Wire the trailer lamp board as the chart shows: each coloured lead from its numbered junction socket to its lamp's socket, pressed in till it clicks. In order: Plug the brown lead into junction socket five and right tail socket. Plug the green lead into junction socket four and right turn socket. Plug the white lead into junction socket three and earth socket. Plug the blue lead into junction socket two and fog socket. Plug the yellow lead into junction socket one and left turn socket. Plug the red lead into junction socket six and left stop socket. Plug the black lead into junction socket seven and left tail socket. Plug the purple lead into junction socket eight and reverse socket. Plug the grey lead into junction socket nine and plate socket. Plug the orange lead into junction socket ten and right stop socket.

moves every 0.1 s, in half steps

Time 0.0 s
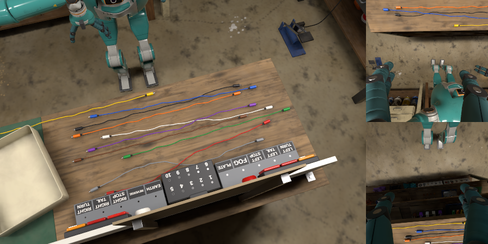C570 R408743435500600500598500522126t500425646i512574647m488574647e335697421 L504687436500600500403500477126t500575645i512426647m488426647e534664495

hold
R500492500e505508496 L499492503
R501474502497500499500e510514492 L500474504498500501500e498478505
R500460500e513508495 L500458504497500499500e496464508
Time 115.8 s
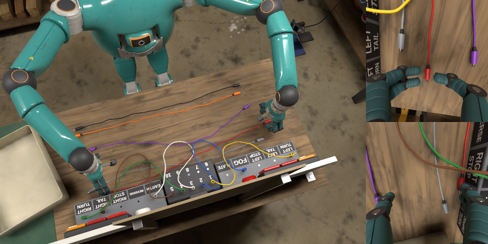C570 R426770298501600498530498404126t500425645i512574647m488574647e378693354 L590771354500600500456500590022t500520630i512481631m488481631e576691424

R501508497
R502510499
R501508502
R497506510
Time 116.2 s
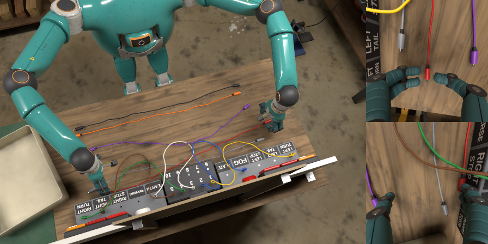C570 R427771298501600497530497405126t500425645i512575646m488574647e378693354 L590771354500600500456500590022t500520630i512481631m488481631e576691424

R494504517
R493504522
R493506526
R492506524i500497501
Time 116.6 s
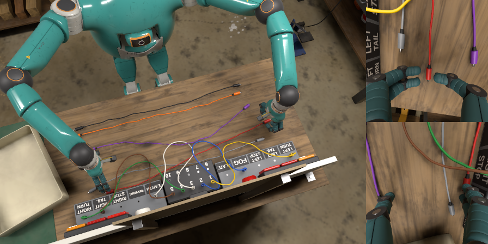C570 R425772302501600496529496405126t500425645i512576646m488574647e374692355 L590771354500600500456500590022t500520630i512481631m488481631e576691424

R492504520
R496496512i500497501
R500488504i500499500
R504488492i500501500
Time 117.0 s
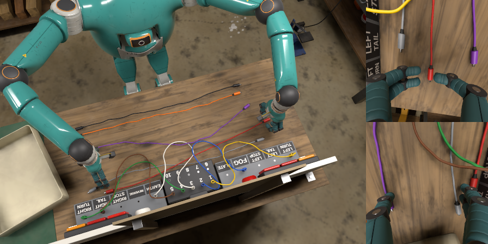C570 R424771305501600497530497405126t500425645i512573647m488574647e372691356 L590771354500600500456500590022t500520630i512481631m488481631e576691424

R506490481i500501500e519494495
R510494471
R511498466
R508508476
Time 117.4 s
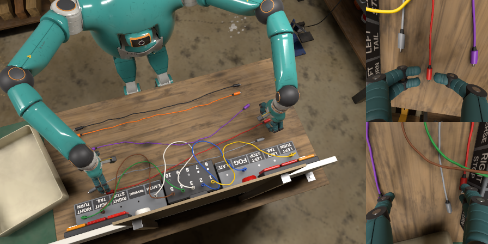C570 R426770299501600497530497405126t500425645i512574647m488574647e377692354 L590771354500600500456500590022t500520630i512481631m488481631e576691424

R503512486
R500512496
R500512500
R496508508
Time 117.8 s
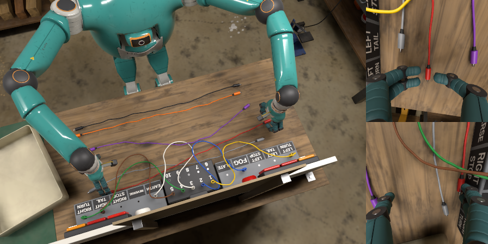C570 R427771298501600496529496405126t500425645i512575646m488574647e378693354 L590771354500600500456500590022t500520630i512481631m488481631e576691424

R494504517503500501500
R491500529505500502500i500497501
R488496536508500504500
R488498536510500503500i500495502
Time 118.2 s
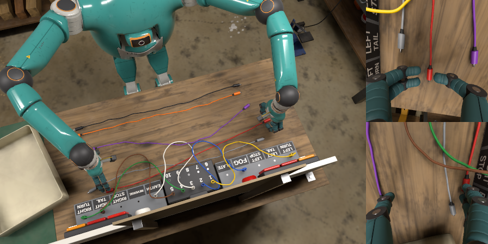C570 R425771302500600498530498405126t500425645i512576646m488574647e375691355 L590771354500600500456500590022t500520630i512481631m488481631e576691424

R490500529510500503500
R492498524508500504500i500499500
R493496522507500502500i500501500
R497494514
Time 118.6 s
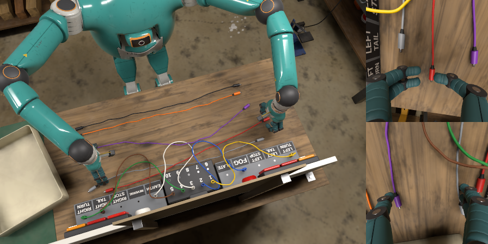C570 R423771309498600504530504405126t500425645i512573647m488574647e372691356 L590771354500600500456500590022t500520630i512481631m488481631e576691424

R500490504
R504486488
R507488474
R514496458
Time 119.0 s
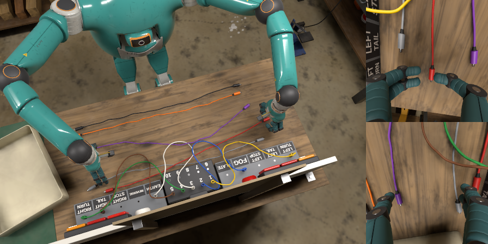C570 R424768307499600505530505405126t500425645i512574647m488574647e374691356 L590771354500600500456500590022t500520630i512481631m488481631e576691424

R517502449498500501500
R513510459
R505516479497500499500
R502516493
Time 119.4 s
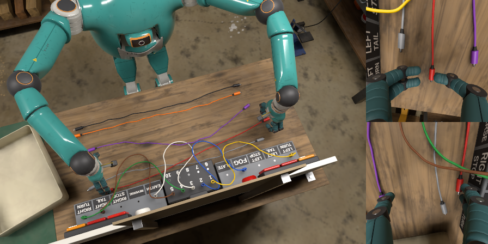C570 R426770298499600504530504405126t500425645i512575647m488574647e381694353 L590771354500600500456500590022t500520630i512481631m488481631e576691424

R499516498
hold
R499508503501500502500i500496501
hold
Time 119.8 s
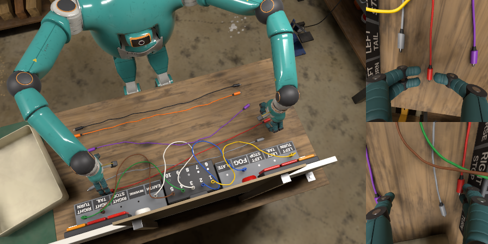C570 R426771298499600502530502404126t500425645i512577645m488574647e380695353 L590771354500600500456500590022t500520630i512481631m488481631e576691424

Ri500495502
Ri500494502
hold
R498504505i500493503
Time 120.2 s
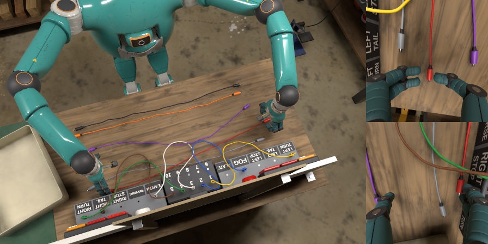C570 R426771298499600502530502404126t500425645i512577645m488574647e380695353 L590771354500600500456500590022t500520630i512481631m488481631e576691424

R497502510501500502500i500493503
R495500515i500492503e489488506
R494500517500500500500i500492503e488484507
R494502519i500492503
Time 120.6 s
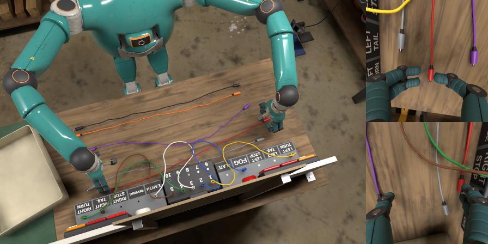C570 R426771300499600500530500404126t500425645i512575646m488574647e378692354 L590771354500600500456500590022t500520630i512481631m488481631e576691424

R494502517i500493503
R496500512500500500500
R499498503i500496502
R502498489i500498501
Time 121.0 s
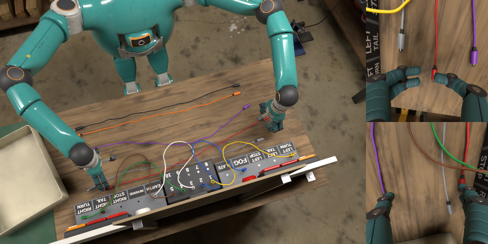C570 R425770302500600499530499404126t500425645i512570648m488574647e376691355 L590771354500600500456500590022t500520630i512481631m488481631e576691424

R506500476i500500501
R506508476i500502500
R505514483i500502499
R502516493i500501499
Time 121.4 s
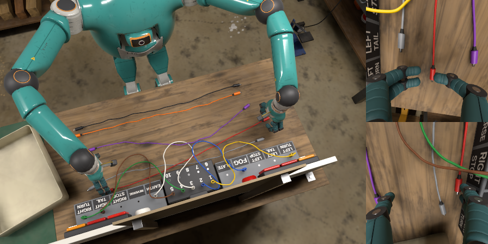C570 R426771298500600499530499404126t500425645i512574647m488574647e380693353 L590771354500600500456500590022t500520630i512481631m488481631e576691424

R502516499
hold
hold
Ri500497501
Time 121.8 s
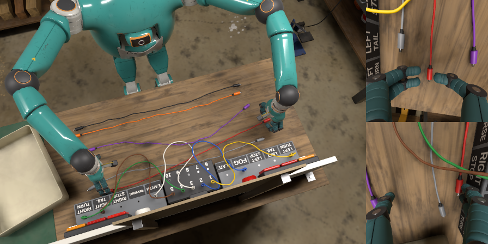C570 R427772298501600498529498404126t500425645i512575646m488574647e380694353 L590771354500600500456500590022t500520630i512481631m488481631e575691424

hold
hold
R500502500
R503496501i500497502
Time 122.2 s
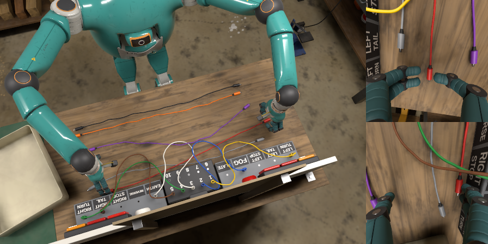C570 R427772297501600498529498404126t500425645i512575646m488574647e379694353 L590771354500600500456500590022t500520630i512481631m488481631e576691424

R514494503
R527498509i500497502
R536498512i500499500
R541500513i500501499
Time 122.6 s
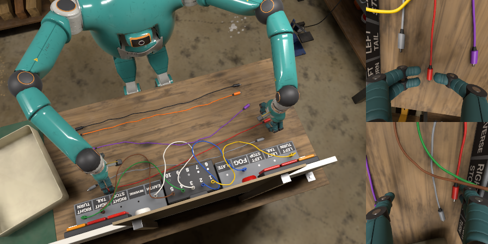C570 R431771299500600500530500404126t500425645i512572648m488574647e383694353 L590771354500600500456500590022t500520630i512481631m488481631e576691424

R536500510i500502499
R526502507
R515506505
R505508502
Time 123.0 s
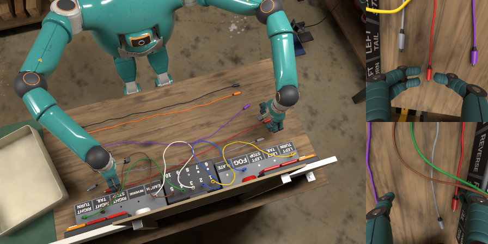C570 R437772301500600500529500404126t500425645i512574647m488574647e386694352 L590771354500600500456500590022t500520630i512481631m488481631e576691424

R500506504
R497502510503498501500
R494500517
R488498526505500502500
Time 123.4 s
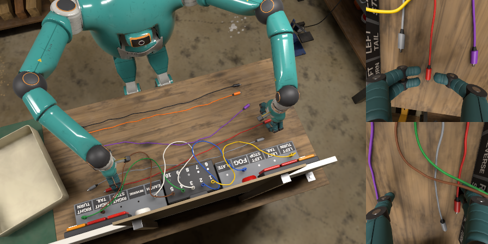C570 R437773303499600501530501405126t500425645i512574647m488574647e385694352 L590771354500600500456500590022t500520630i512481631m488481631e576691424

R483496534507502502500
R483496540e475482507
R483498545503500501500
R483500545
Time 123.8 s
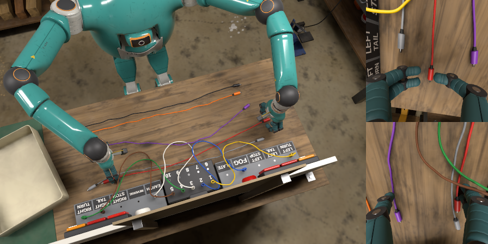C570 R433772311498600504530504405126t500425645i512574647m488574647e379690354 L590771354500600500456500590022t500520630i512481631m488481631e576691424

R484500538
R488500530
R494500517
hold
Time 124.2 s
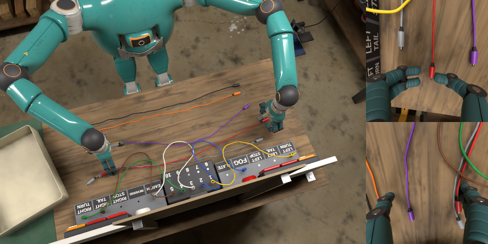C570 R431772318498600504530505405126t500425645i512574647m488574647e374689356 L590771354500600500456500590022t500520630i512481631m488481631e576691424

R500500500m500499500
hold
hold
hold
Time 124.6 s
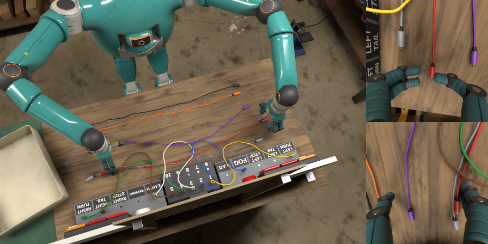C570 R431772318498600504530505405126t500425645i512574647m488574647e374689356 L590771354500600500456500590022t500520630i512481631m488481631e576691424

hold
hold
hold
R491498486502500499500t500502500i500499500m500499500
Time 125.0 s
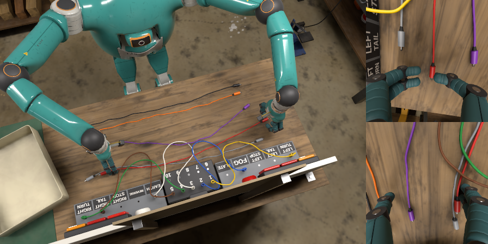C570 R431772318498600504530505405126t500425645i512574647m488574647e374689356 L590771354500600500456500590022t500520630i512481631m488481631e576691424

R480496469504500499500t500507503i500495502m500495502
R456496457506500500500t500503500i500497500m500497500
R435498452507500502500t500504500i500496500m500496500
R426500457505500502500i500498499m500497499
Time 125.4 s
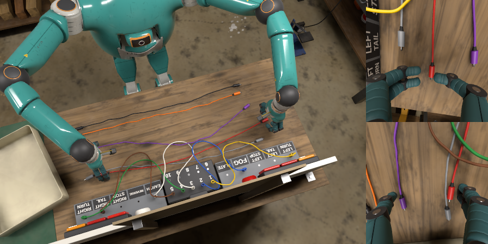C570 R422771310498600509530509405122t500430646i512570647m488569647e373691356 L590771354500600500456500590022t500520630i512481631m488481631e576691424

R434502467503500503500t500503499i500497499m500497499e486508503
R456502484503500501500t500503499i500497499m500496499e489500504
R477500500i500496500m500496500
R487500516t500503500i500495500m500495500
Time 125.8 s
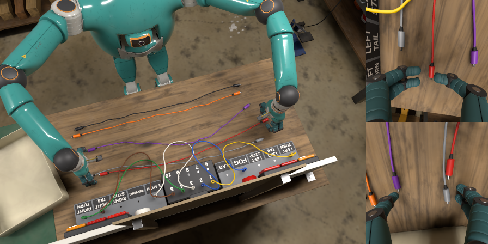C570 R412771306497599511530511405113t500434645i512565647m488564646e370692357 L590771354500600500456500590022t500520630i512481631m488481631e576691424

R489500528t500503500i500495500m500495500
R489500534t500503500i500495500m500495500
R491500533t500507500i500495500m500495500
R493502526t500503500i500495500m500495500
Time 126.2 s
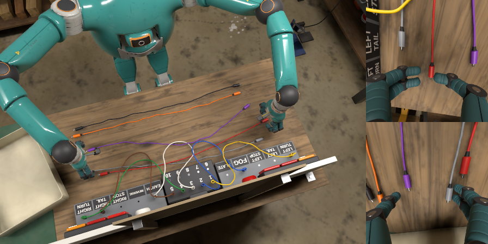C570 R409771312497599510530511405103t500439646i512559647m488558646e364690360 L590771354500600500456500590022t500520630i512481631m488481631e576691424

R494500519503500501500t500506500i500495500m500495500
R500492506t500502500i500495500m500495500
R507482495t500506500i500491500m500494500
R508480493t500509500i500495500m500494500
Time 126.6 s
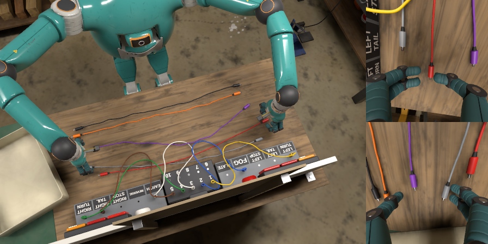C570 R409770314497599511530512405093t500443646i512554647m488553646e363690360 L590771354500600500456500590022t500520630i512481631m488481631e576691424

R506482493t500510500i500495500m500494500
R506490493500498500500t500508500i500495500m500494500
R510496492497498499500t500506497i500495500m500494499
R514500491t500506495i500495499m500495497
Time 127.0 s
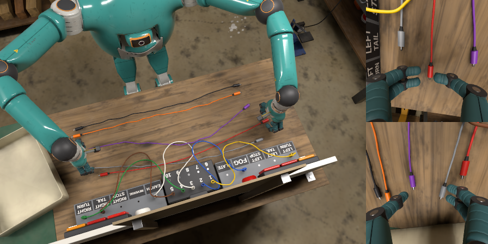C570 R411767312497599511531511405074t500455645i512546647m488545646e364689360 L590771354500600500456500590022t500520630i512481631m488481631e576691424

R517500487497498499500t500506493i500495496m500494493
R520500484497498499500t500505494i500494494m500495493
R522500483496498500500t500504493i500495493m500495493
R522500483496498500500t500503495i500496493m500496494
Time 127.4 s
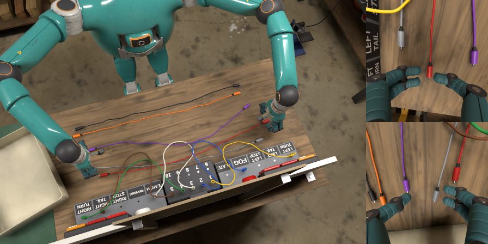C570 R415767309498600508532509406059t500462637i512539641m488537638e368690358 L590771354500600500456500590022t500520630i512481631m488481631e576691424

R523500483495496498500i500496493m500496493e521498492
R523502483i500496493m500496494e526498490
R525500482496498500500t500503497i500495495m500496497
R525504482496498500500t500502498i500495497m500496499
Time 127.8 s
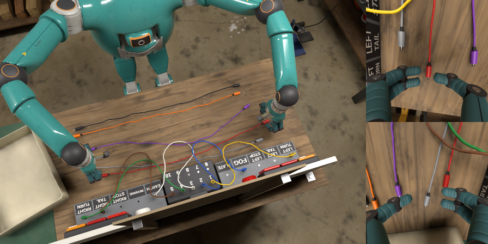C570 R420767306498600505534506406050t500465633i512533632m488532631e373690356 L590771354500600500456500590022t500520630i512481631m488481631e575690424

R525504482495496498500t500506497i500495499m500496500
R521506482t500503498i500496499m500496500
R522506483497498499500t500506498i500494499m500495499
R520506486497498499500t500499501i500498499m500498499
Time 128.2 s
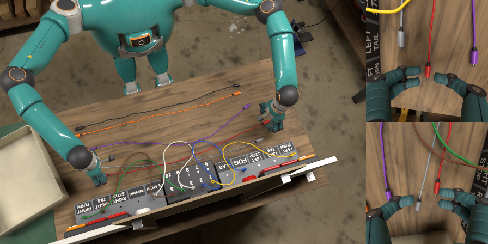C570 R425768302499600503536503407040t500470629i512527631m488527631e378691354 L590771354500600500456500590022t500520630i512481631m488481631e575691424

R519508487496496500500t500507498i500491498m500491498
R515508488t500505500i500495500m500495500
R511506490497500499500i500496501m500496501
R508506493t500503501i500497501m500498501
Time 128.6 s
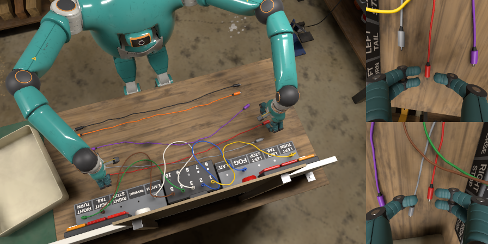C570 R428770299499600501537501407029t500475629i512521630m488521630e381693353 L590771354500600500456500590022t500520630i512481631m488481631e575691424

R505506496t500503500
R504504499500498500500t500504500
Rt500501499i500498499m500498499
Rt500504497i500495498m500495498
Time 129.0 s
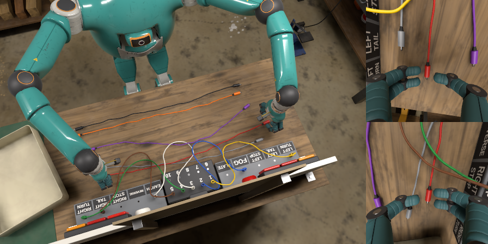C570 R430771298500600501538501407024t500478630i512519631m488520631e382694353 L590771354500600500456500590022t500520630i512481631m488481631e575691424

Rt500501500i500499500m500499500
Rt500503499i500498499m500498499
Rt500500501i500503501m500502501
hold
